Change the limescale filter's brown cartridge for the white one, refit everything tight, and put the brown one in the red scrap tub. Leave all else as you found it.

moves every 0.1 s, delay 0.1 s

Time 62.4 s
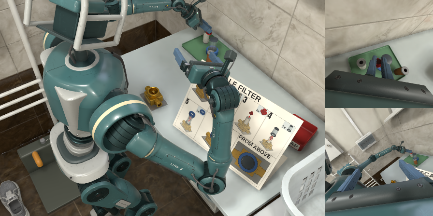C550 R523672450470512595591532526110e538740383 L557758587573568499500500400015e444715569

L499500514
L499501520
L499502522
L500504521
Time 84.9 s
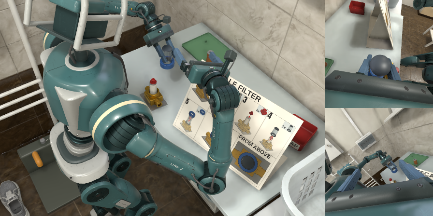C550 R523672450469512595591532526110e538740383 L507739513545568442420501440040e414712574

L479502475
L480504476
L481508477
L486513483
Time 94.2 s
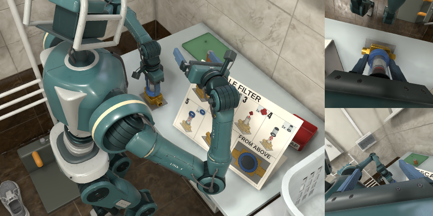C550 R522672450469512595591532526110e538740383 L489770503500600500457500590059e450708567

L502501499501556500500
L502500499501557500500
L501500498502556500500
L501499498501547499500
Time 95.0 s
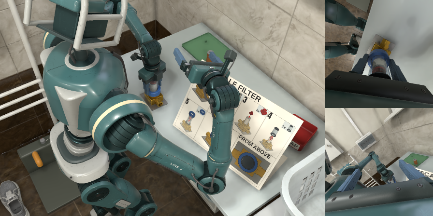C550 R523672450469512595591532526110e538740383 L489770503500600500572500569059e451704567

L500500497500500500500
hold
hold
L500500500500500500500
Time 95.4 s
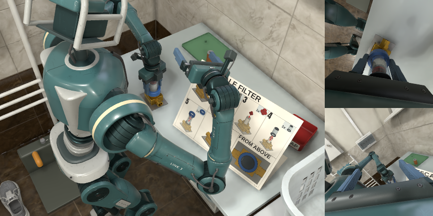C550 R523672450469512595591532526110e538740383 L489770503500600500573500569059e451704567

hold
hold
hold
L500500500500500500500
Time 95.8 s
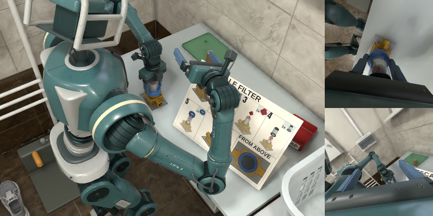C550 R523672450470512595591532525110e538740383 L490770503499600500573501568059e451704567

hold
hold
hold
L500500500500500500513
hold
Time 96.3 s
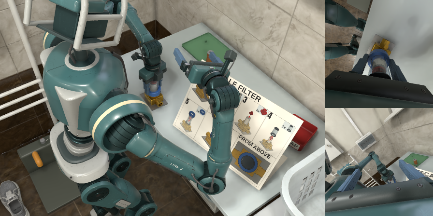C550 R523672450470512595591532526110e538740383 L490770503499600500573501568059e451704567

hold
hold
L500500500500497499500
L500500499500478498500
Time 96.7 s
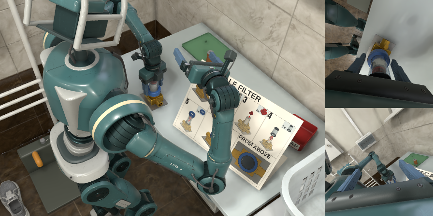C550 R523672450470512595591532526110e538740383 L490770503499600500573501569072e451704567

L500499498500457499500
L499499498499447500500
L500500499499444500500
L500501500499443500500
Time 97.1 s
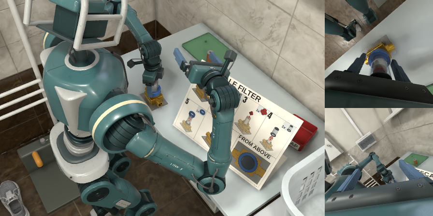C550 R523672450469512595591532526110e538740383 L489770503500600500520500598072e451706567

L500500500499444499500
L500500500499444499500
L500500500499444500500e499504500
L500500500499444500500
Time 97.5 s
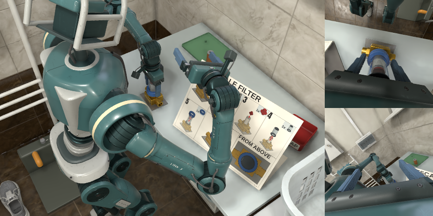C550 R523672450469512595591532526110e538740383 L489770503501600500442501581072e450709567

L500500500499444500500
L499500500499444500500
L500500500499444500500
L500500500499444499500
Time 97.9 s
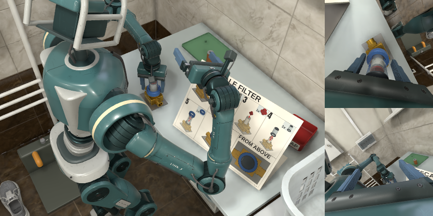C550 R523672450470512595591532526110e538740383 L489770503500600500401500513072e449712567

L500500500499444499500
L500500500499443500500
L500501500499444500500
L500501500500444500500e500504500
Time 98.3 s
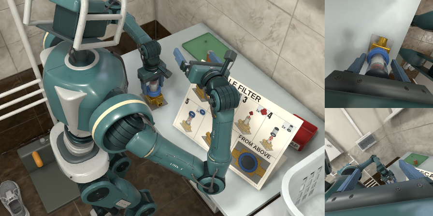C550 R523672450469512595591532526110e538740383 L490770503500600500423500436072e448716566

L500500500499444500500
L500499500499444500500
L500500501499444500500
L500501500500444500500
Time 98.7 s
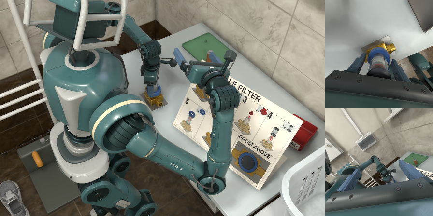C550 R523672450469512595591532526110e538740383 L489770503500600500495500400072e448718566

L500500500500443499500
L500500500499444499500
L500500500499444500500
L499500500499444500500
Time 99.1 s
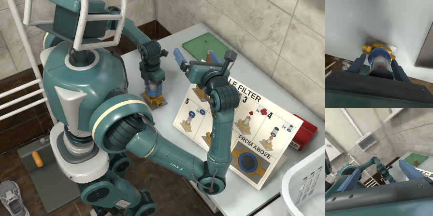C550 R523672450470512595591532526110e538740383 L490770503501600500570499428072e447723565

L500500500499444500500
L500500500499444500500
L500501500500447500500
L500501500500464500500
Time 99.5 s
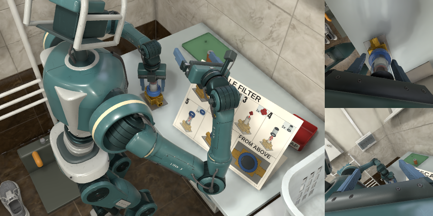C550 R523672450470512595591532526110e538740383 L489770503500600500600500502072e446727563

L500500500
hold
L500500500500500500500
L500500500
L500500500500500500477
hold
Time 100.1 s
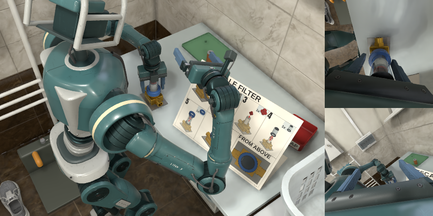C550 R523672450470512595591532526110e538740383 L489770503500600500597500524072e446730563

hold
hold
L497500499500503500500
L498500499500521500500
